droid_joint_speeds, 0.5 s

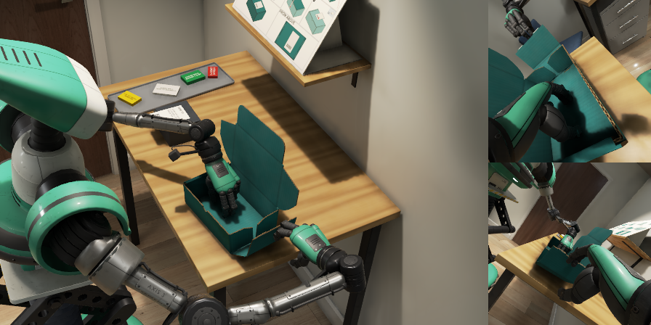R joints 52 43 -24 60 119 -104 -88, 506 -264 116, -8 56 -83, -12 82 56, 55, tips 15 12 125, 23 82 125, 7 82 125, -10 40 66, -21 39 59. L joints 52 36 -55 101 74 -67 -33, 464 28 17, 1 0 -100, -15 99 0, 54, tips 15 -12 124, 24 -82 125, 6 -81 125, -10 -41 65, -21 -39 59. Torso joints 227. Base. Camera -45 -1075 1255, 35 66 -66, 89 -45 2

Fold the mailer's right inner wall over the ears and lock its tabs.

[-0.20, -0.07, -0.04, 0.31, 0.10, 0.29, 0.08, 0.43, 0.000, 0.000, 0.000, 0.000, 0.000, 0.000, 0.000, 0.000, 0.000, 0.000, 0.000, 0.000, 0.000, 0.000, 0.000, 0.00, 0.00, 0.00, 0.01, 0.00, 0.00, 0.00, 0.45, 0.000, 0.000, 0.000, 0.000, 0.000, 0.000, 0.000, 0.000, 0.000, 0.000, 0.000, 0.000, 0.000, 0.000, 0.000, -0.002, 0.000, 0.000, 0.000]
